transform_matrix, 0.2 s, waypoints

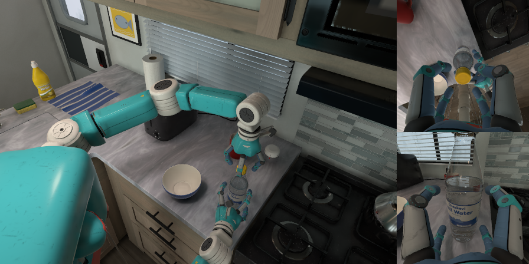R 541 181 85, 47 88 -10, 59 -40 -70, 105, tips 0 -59 123, 59 0 123, 0 59 123, -59 0 123. L 552 200 226, -1 0 -100, 90 -44 -1, 59, tips 0 36 123, 36 0 123, 0 -36 123, -36 0 123. Camera 348 -320 819, 9 76 -65, 99 -11 1
right matrix: 0.653 0.594 0.470 0.541 -0.266 -0.400 0.877 0.181 0.709 -0.697 -0.103 0.085; gripper: 0.105; thumb: 0.000 -0.059 0.123; index: 0.059 0.000 0.123; middle: 0.000 0.059 0.123; ring: -0.059 0.000 0.123
left matrix: 0.441 0.897 -0.009 0.552 0.897 -0.441 0.004 0.200 0.000 -0.009 -1.000 0.226; gripper: 0.059; thumb: 0.000 0.036 0.123; index: 0.036 0.000 0.123; middle: 0.000 -0.036 0.123; ring: -0.036 0.000 0.123

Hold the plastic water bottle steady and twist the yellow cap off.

right matrix: 0.652 0.592 0.473 0.548 -0.269 -0.404 0.875 0.195 0.709 -0.698 -0.104 0.083; gripper: 0.096; thumb: 0.000 -0.054 0.123; index: 0.055 0.000 0.123; middle: 0.000 0.055 0.123; ring: -0.055 0.000 0.123
left matrix: 0.488 0.873 -0.009 0.552 0.873 -0.488 0.004 0.199 -0.001 -0.010 -1.000 0.216; gripper: 0.042; thumb: 0.000 0.030 0.122; index: 0.029 0.000 0.121; middle: 0.000 -0.029 0.122; ring: -0.029 0.000 0.122
